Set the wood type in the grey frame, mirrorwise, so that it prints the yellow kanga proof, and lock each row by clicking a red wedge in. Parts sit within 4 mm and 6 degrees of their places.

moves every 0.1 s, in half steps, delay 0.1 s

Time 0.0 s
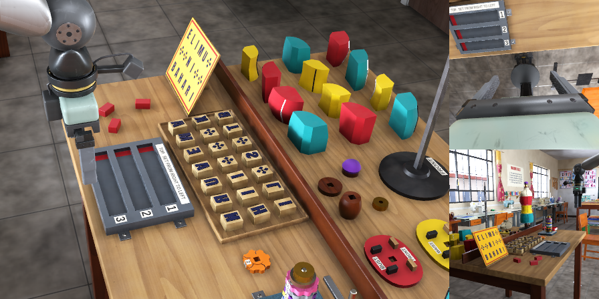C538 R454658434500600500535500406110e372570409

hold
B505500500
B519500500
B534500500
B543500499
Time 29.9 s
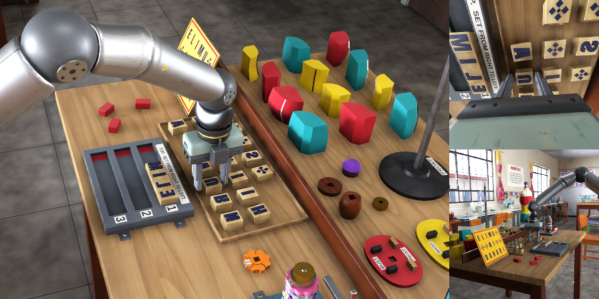C538 R505714485500600500592500538046e451606431

R500500500
R500500500500500500479
R500500500
hold
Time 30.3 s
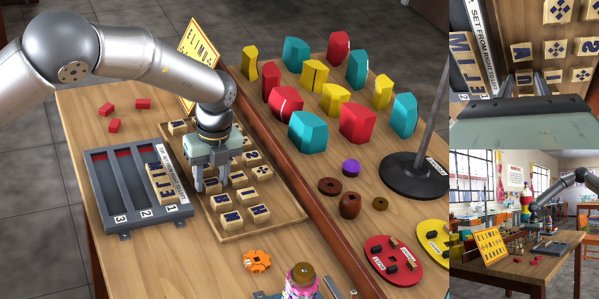C538 R505715485500600500592500538035e452607431

hold
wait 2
R500476500
R498454501500502500500
R494448502500514500500
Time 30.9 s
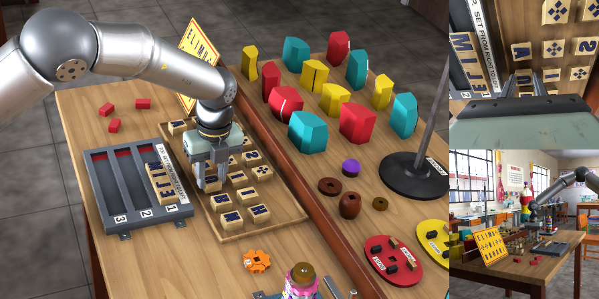C538 R505710485500600500593500538034e450604430

R489454506500532500500
R480466511502556499500
R473480514500578497500
R467492516502590499500e468474524
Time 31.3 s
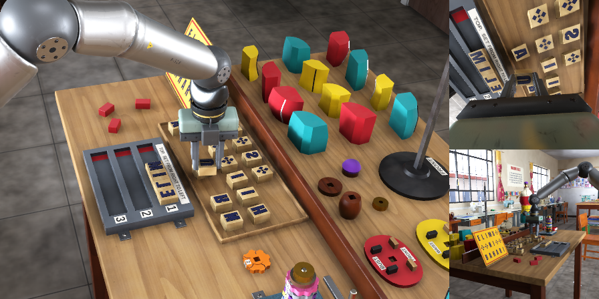C538 R501702487502600500600498497034e443598433

R465498518503594497500e468478524
R467500516503596497500
R467500519504596499500
R465500518504598499500
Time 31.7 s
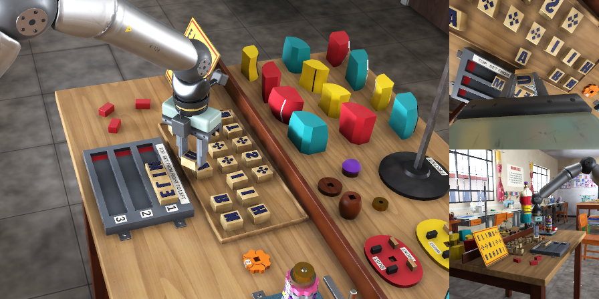C538 R493702491504600501572498431034e435593440

R465500518506598498500
R465500518506596498500
R465500518507596499500
R467500519507596499500
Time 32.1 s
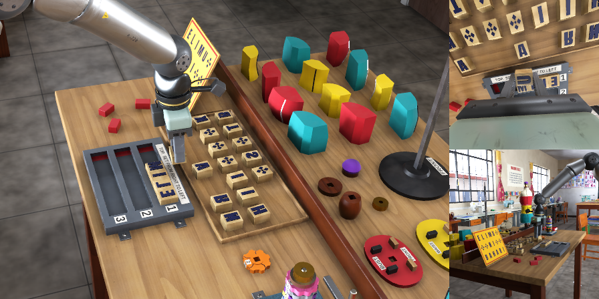C538 R487702495506600502515501401034e429591445

R465500518507596499500
R465498518508598501500
R467500516508596501500
R470504517508590501500
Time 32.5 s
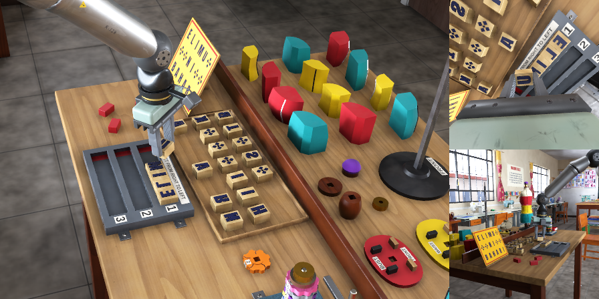C538 R478702499508600503436508423034e418588452

R471508515507582499500
R478514510507562499500
R485518507504540499500
R495512504503520500500
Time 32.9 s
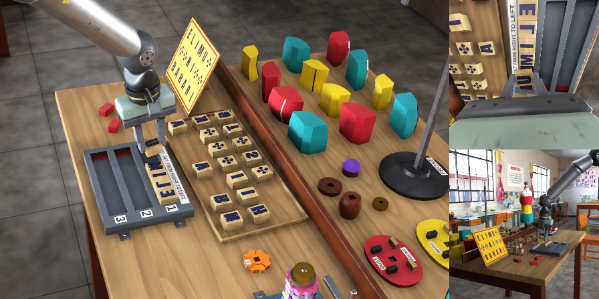C538 R473705502510599504408511463034e413588457

R498504501500506500500
hold
hold
R500516500
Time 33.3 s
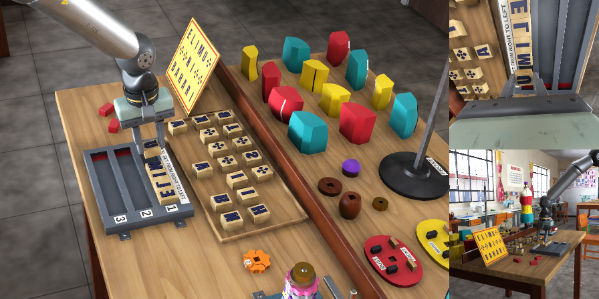C538 R473705502510599503407511465034e413588458

R500532497
R499530496
R498518494500500503500
R499514496496500511500
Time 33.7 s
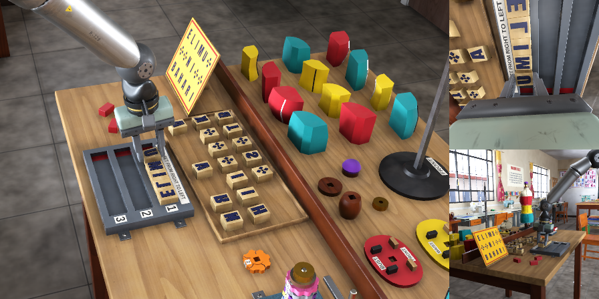C538 R473711501509600503407510465034e415590460

R500514497494500518500
R500512497496500514500
R502506496498500507510
R502504496498500501506
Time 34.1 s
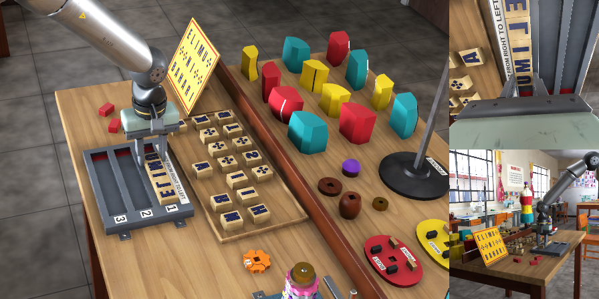C538 R473713501500600500406500465044e420594461

hold
hold
hold
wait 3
R500478500
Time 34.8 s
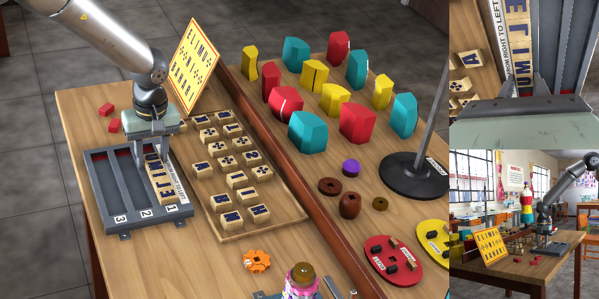C538 R473714500500600500406500465040e420594461

R503458500
R515454506
R533464515500500500506
R557476526500498500500
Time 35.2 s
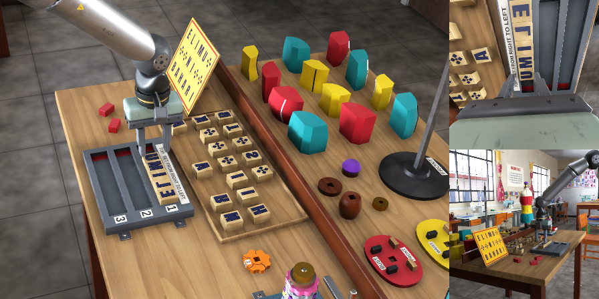C538 R477705502500600500406500465046e418592459

R579486534
R591496539500498500500
R595500541500498500500
R596500543500496500500
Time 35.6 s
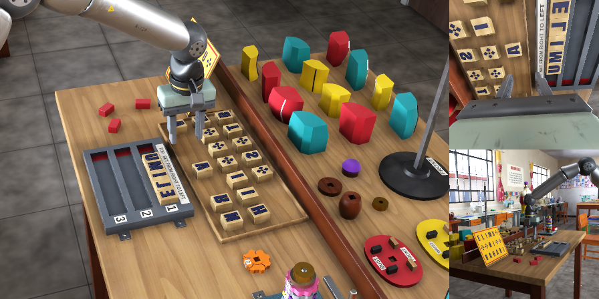C538 R496703510500600500407500463046e430603464

R596502543
R593504538502498499500
R583510536
R563516526502498499500
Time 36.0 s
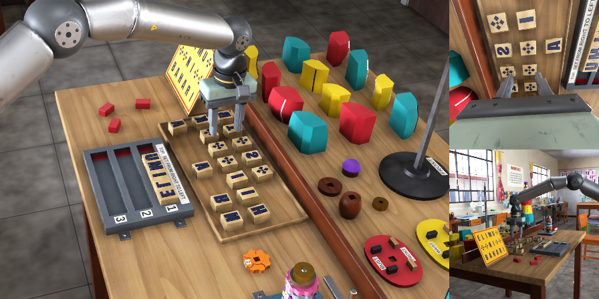C538 R516704519499600499408499462046e444625469

R541520518
R522512511
hold
hold
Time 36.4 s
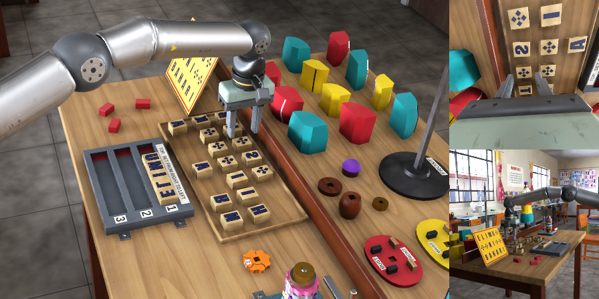C538 R522707521500600500408499461046e449636470

hold
R500524500
R500544497
R500540500
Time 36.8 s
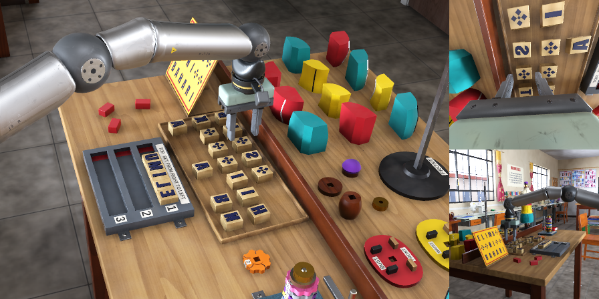C538 R522712521500600500408500461046e449637470

R500524500
hold
R500504500
hold
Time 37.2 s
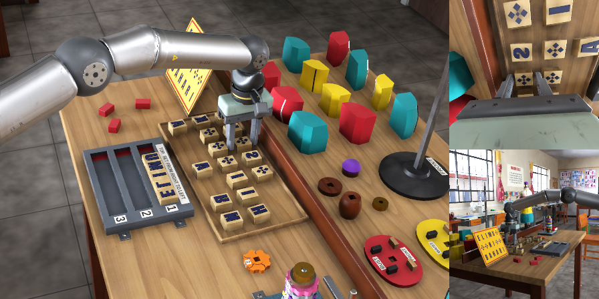C538 R522715521500600500408500461046e449638471

R500500500500500500479
hold
hold
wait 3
R500476500
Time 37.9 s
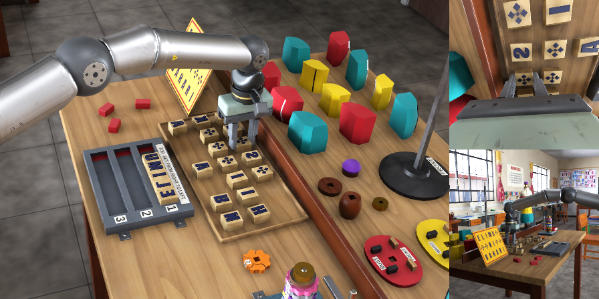C538 R522715521500600500408500461034e449638471

R497454500
R483448495500502497500
R465454492
R440464487500500497500
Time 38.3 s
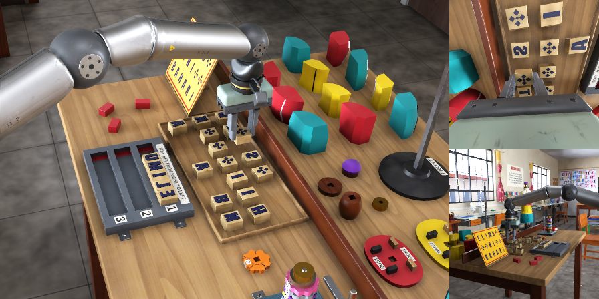C538 R520707521501600500408501462034e447631470

R418480481502500496500
R401490477502502496500
R396496473502504496500e430408477
R395502475502502496500e433420474
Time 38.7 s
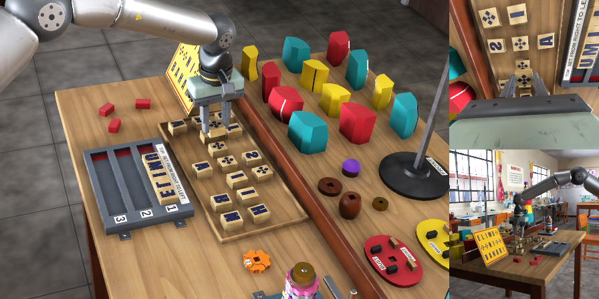C538 R501702516505600502407505463034e429604466

R396502476501502494500e433432477
R401506477e437446479
R413508478500502497500
R435514483
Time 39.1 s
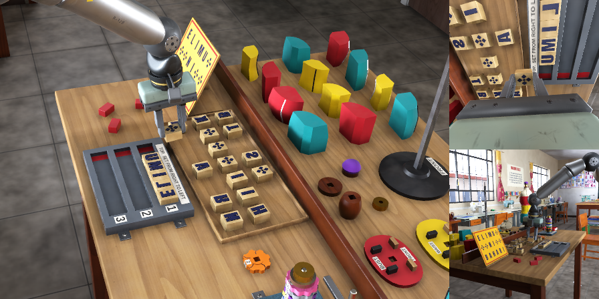C538 R478703511509600503407509464034e415591461

R456516490502502499500
R481512495
R494504499500500500500
hold
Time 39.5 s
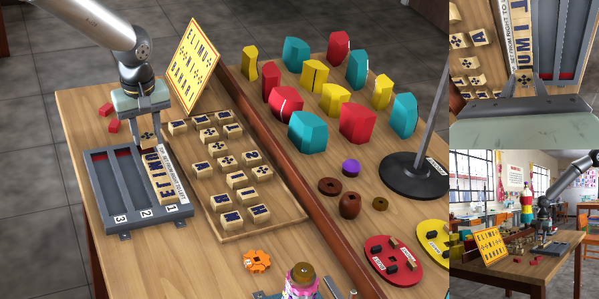C538 R470705509510599504407511465034e412589461

R500500500
R500502500
R500518500
R500532500
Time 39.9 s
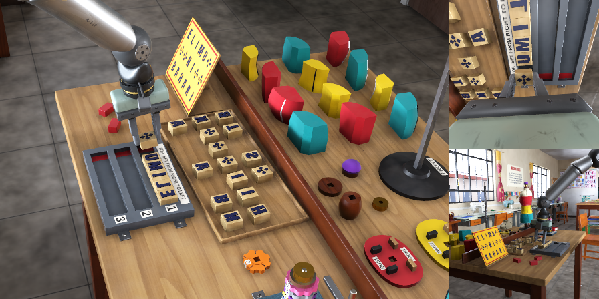C538 R470707509510599504407511465034e412590461

R500530497
R498520494498500501500
R499514496496500511500
R502512496492500519500
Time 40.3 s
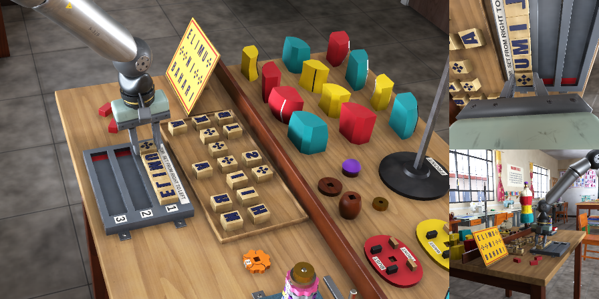C538 R470712509507600502407507465034e415593463

R502512496494500515500
R502506499499498506510
R502502499500500500506
hold
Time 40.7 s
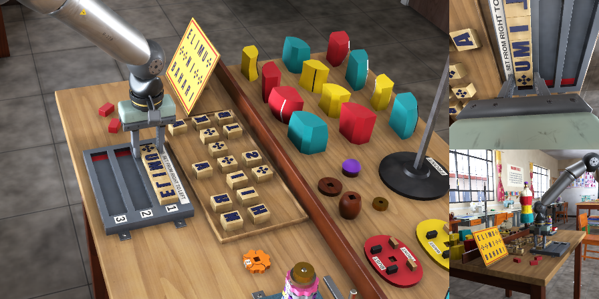C538 R470713508500600500406500465042e419595464

hold
hold
hold
R500478500
R503456500
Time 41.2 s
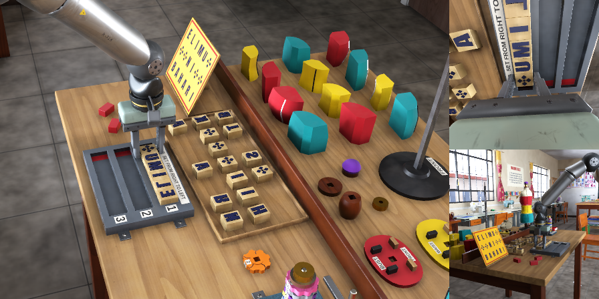C538 R470713508500600500406500465040e418594463

R514454499
R529466497500498500506
R549478494
R569486493
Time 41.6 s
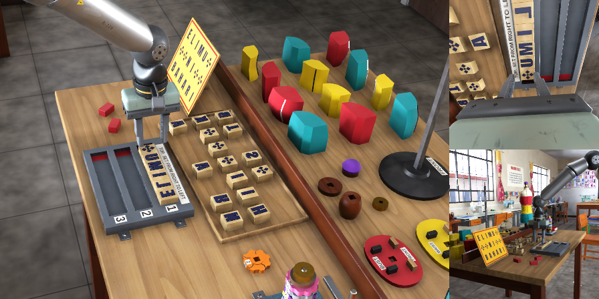C538 R475704507500600500407500464046e419593461

R582494493500498500500
R586498492
R588500491500498500500
R585502490
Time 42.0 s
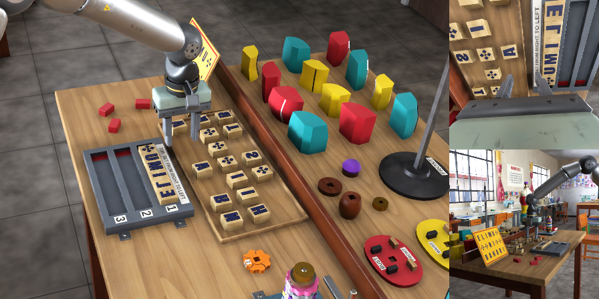C538 R493702506500600500407500463046e430601461

R581506491500498500500
R572510493
R555516494
R536520497502498499500
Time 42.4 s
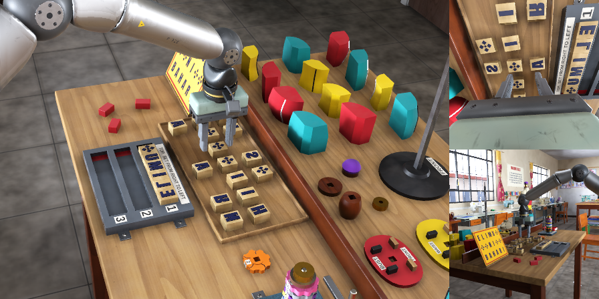C538 R510704504500600500407499462046e440611462

R517514499
hold
hold
hold
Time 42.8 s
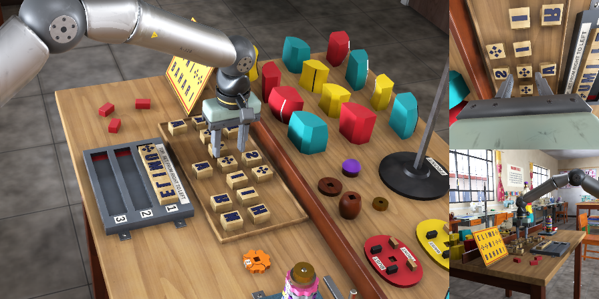C538 R514706503500600500408500461046e441613462

R499524498
R499546498
R499542498
R499524498
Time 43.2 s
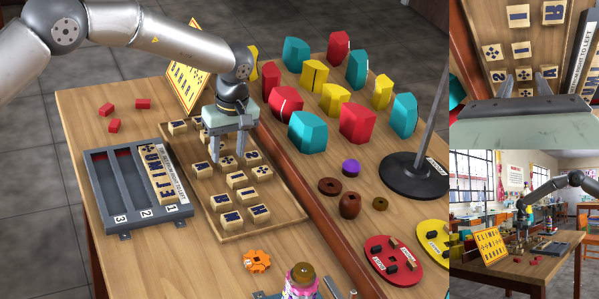C538 R514712503500600500408500461046e442615463

R502510499
hold
hold
R500500500500500500479
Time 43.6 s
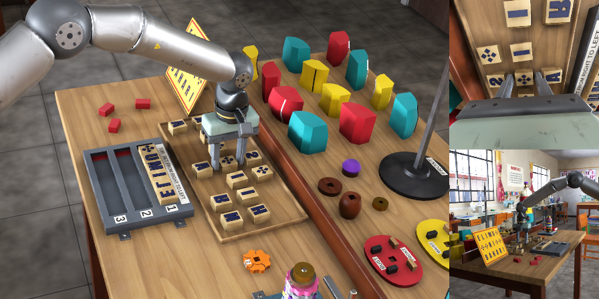C538 R514715503500600500408500461046e443616463

hold
hold
hold
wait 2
R500476500
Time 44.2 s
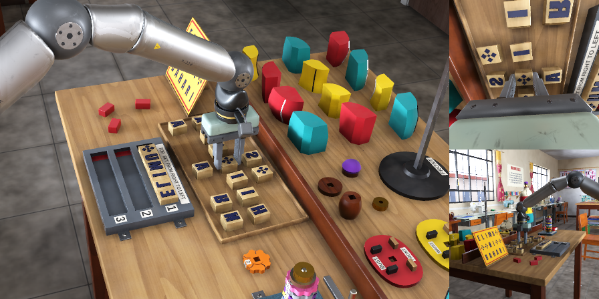C538 R514715503500600500408500461034e443616463

R497454500
R487448490
R471456477499500498500
R450466461500502497500
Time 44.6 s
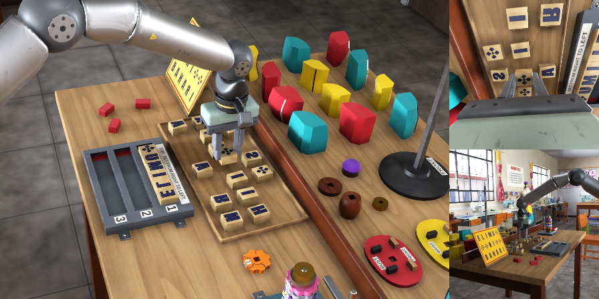C538 R512706501500600500408500461034e438608460

R430478446502502496500
R422490435503502495500
R417498433502502496500
R415500433502502496500
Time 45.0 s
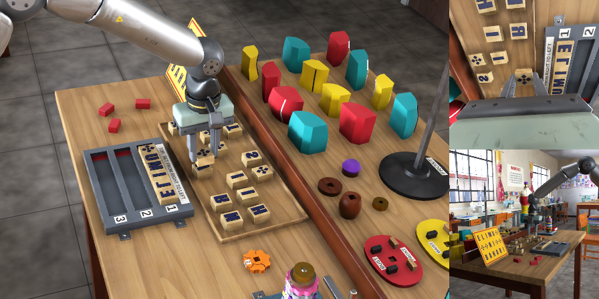C538 R498702491504600502407505462034e428595454

R415500433501502494500
R420504436501502494500
R431510443500502497500
R446514456502502499500
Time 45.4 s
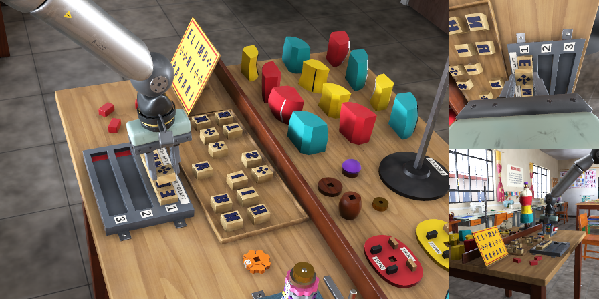C538 R480702476509600503407510464034e415583444

R465516472
R483512485
hold
hold
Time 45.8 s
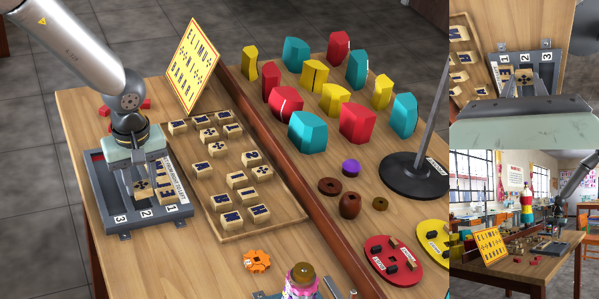C538 R471705469510599504407510465034e411580440

hold
R501516502
R500532500
R499530498499502498500
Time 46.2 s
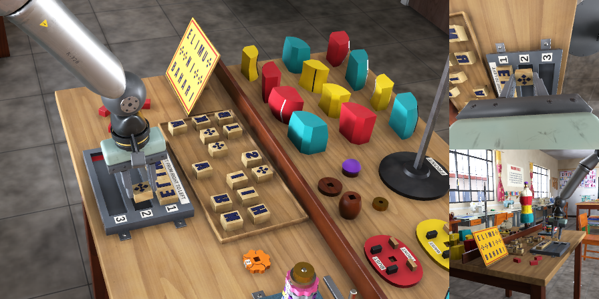C538 R471708469509599504407510465034e412580441

R496520495498502501500
R499514496496500511500
R502512496492500519500
R503510497496500514500
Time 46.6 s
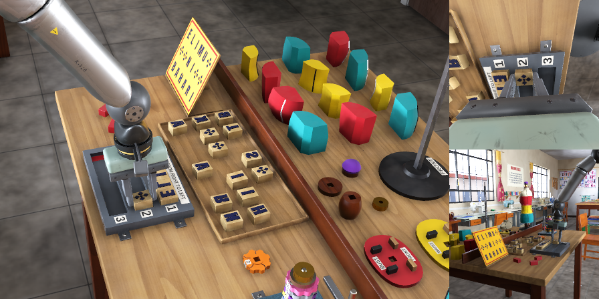C538 R472712469502600500406502465034e418584445

R503508497498500504510
R502502499500500500506
hold
hold
